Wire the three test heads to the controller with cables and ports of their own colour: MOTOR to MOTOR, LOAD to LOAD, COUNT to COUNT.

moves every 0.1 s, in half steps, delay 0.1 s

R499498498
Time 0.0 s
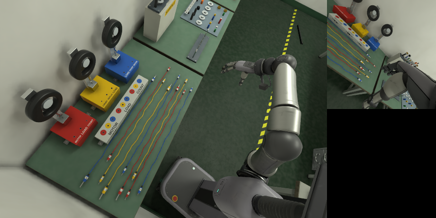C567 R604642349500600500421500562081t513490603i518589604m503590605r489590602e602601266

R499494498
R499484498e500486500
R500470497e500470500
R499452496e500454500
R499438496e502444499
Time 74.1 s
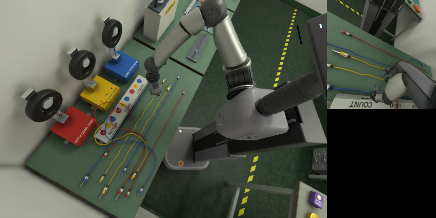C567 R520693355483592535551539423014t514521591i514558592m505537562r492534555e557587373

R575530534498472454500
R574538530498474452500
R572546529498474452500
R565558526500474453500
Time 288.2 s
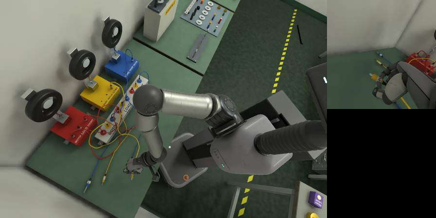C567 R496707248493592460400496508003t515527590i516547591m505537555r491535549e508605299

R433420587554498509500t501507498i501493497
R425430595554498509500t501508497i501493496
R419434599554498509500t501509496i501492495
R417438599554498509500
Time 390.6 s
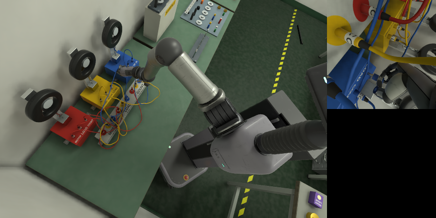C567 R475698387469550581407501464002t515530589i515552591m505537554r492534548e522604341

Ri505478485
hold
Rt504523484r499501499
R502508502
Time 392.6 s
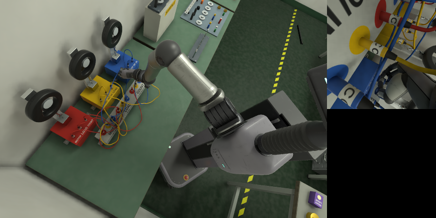C567 R476705388468550580407499463001t512531589i515552592m505538553r491536547e523610344

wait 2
Rt506521486i505479485r500500501
Rt504510495i503488493m500499503r500499503
R500502500t502496500i500501498m500499507r500500506
Rt501489501i498507500m500501507r500498508
Rt501487502i498508500m500500506
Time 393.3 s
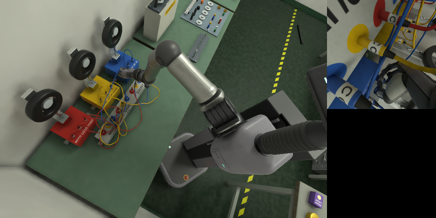C567 R476704388468550581407499463002t513530589i517553591m505536556r491535549e522610344

Rt500491501i498507500m500500506r500500506
Rt500497500i499502500m500501504r500501505
Rm500501504
Rt500501500i500499500
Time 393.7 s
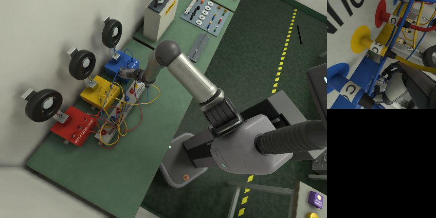C567 R476705388468550581407500463017t514519590i514561591m505537562r492533556e523610344

Ri500499500
R496500500
Rr500501501
hold
R496498500m501501502r500501500
hold
Rr500501500
hold
R498498500
R498496496m499500501r499501500
R502492488e502490498
R506486480
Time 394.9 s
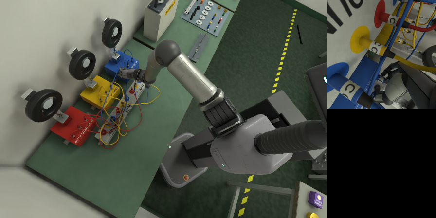C567 R477704388468550580407500463016t514520591i514559591m506537563r492534556e522609344

R514482470
R520476464
R526468464m500500499
R530466470r500499500
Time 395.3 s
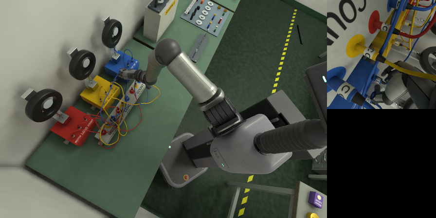C567 R478702385468550580407500463016t514520591i514559591m505537564r491535556e522606342

R526466480
R520472486
hold
hold
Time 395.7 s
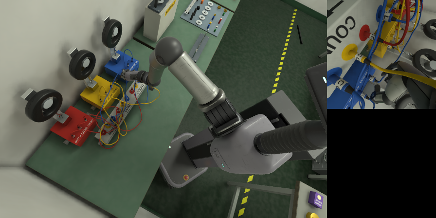C567 R482697381468550581407500463016t514520591i514559591m505537563r491534556e522601338

hold
hold
hold
R504478494t499493500i499507500
R506454488t498491500i499509500e508460478
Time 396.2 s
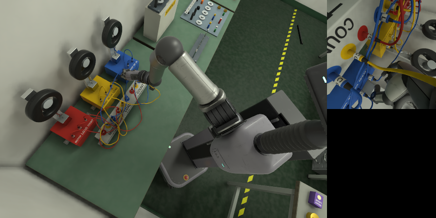C567 R483696381468550581407500463016t514519591i514560591m505537563r491534556e522600338

R510420478i499507500e517430456
R514394468t500496500e527408438
R521380452e537396420
R527380440e537398400
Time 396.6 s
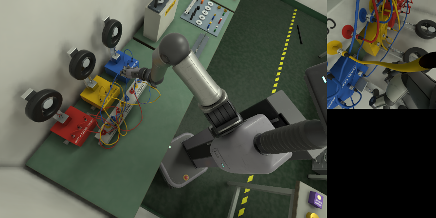C567 R484685377468550580407500463029t512511591i513568591m505537563r491534556e524592332

R527394436e533414390
R527412442e533432398
R521436454e527454418
R514456468e519470440
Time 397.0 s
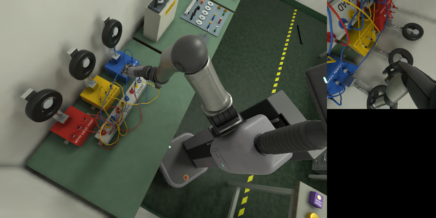C567 R488669368468550580407500463029t513511591i513568591m505537563r491534556e529577317

R508474480
hold
hold
hold
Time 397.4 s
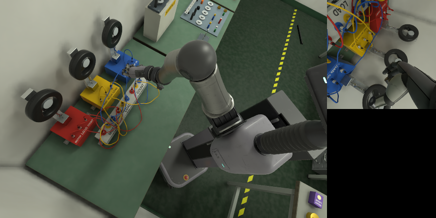C567 R489665365468550581407500463029t513511591i513568591m505537563r491534556e532573309

hold
hold
hold
hold
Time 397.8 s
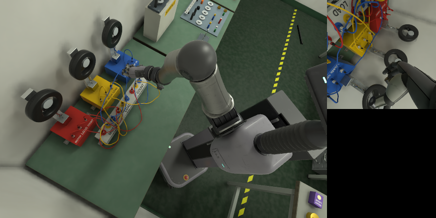C567 R489665365468550581407500463029t513511591i513568591m505537563r491534556e532573309

hold
hold
hold
hold
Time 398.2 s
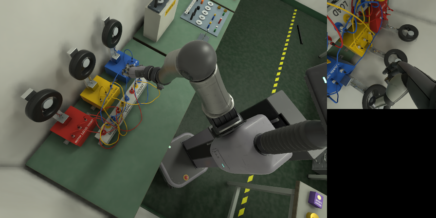C567 R489665365468550581407500463029t513511591i513568591m505537563r491534556e532573309

hold
hold
hold
hold
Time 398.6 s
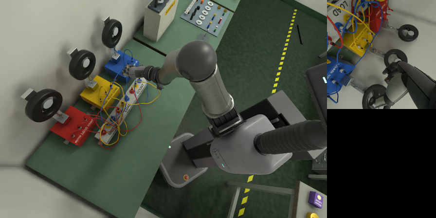C567 R489665365468550581407500463029t513511591i513568591m505537563r491534556e532573309

hold
hold
hold
hold
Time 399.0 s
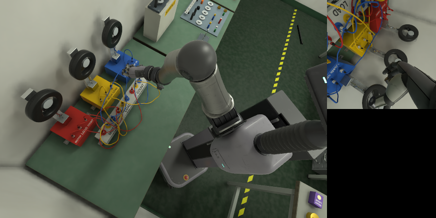C567 R489665365468550581407500463029t513511591i513568591m505537563r491534556e532573309

done
